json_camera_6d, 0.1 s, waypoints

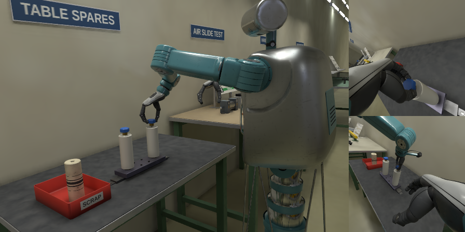R 178 -76 1316, -5 97 -23, -97 1 24, 72, tips 15 3 124, 21 90 126, 4 90 125. L -111 20 1262, 4 98 19, 94 -10 32, 30, tips 16 -24 124, 22 -69 125, 4 -70 125. Camera 472, -5 -98 -19
{"right": {"position": [0.178, -0.076, 1.316], "rotation": [-0.236, -0.239, -0.942, -0.970, 0.006, 0.242], "gripper": 0.072, "thumb": [0.015, 0.003, 0.124], "index": [0.021, 0.090, 0.126], "middle": [0.004, 0.090, 0.125]}, "left": {"position": [-0.111, 0.020, 1.262], "rotation": [-0.338, -0.168, 0.926, 0.940, -0.100, 0.325], "gripper": 0.030, "thumb": [0.016, -0.024, 0.124], "index": [0.022, -0.069, 0.125], "middle": [0.004, -0.070, 0.125]}}

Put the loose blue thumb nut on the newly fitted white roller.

{"right": {"position": [0.177, -0.076, 1.316], "rotation": [-0.237, -0.238, -0.942, -0.970, 0.006, 0.243], "gripper": 0.073, "thumb": [0.015, 0.003, 0.124], "index": [0.021, 0.091, 0.126], "middle": [0.004, 0.090, 0.125]}, "left": {"position": [-0.109, 0.022, 1.261], "rotation": [0.364, -0.195, 0.911, 0.930, 0.028, -0.366], "gripper": 0.015, "thumb": [0.016, -0.038, 0.121], "index": [0.021, -0.061, 0.123], "middle": [0.005, -0.065, 0.124]}}
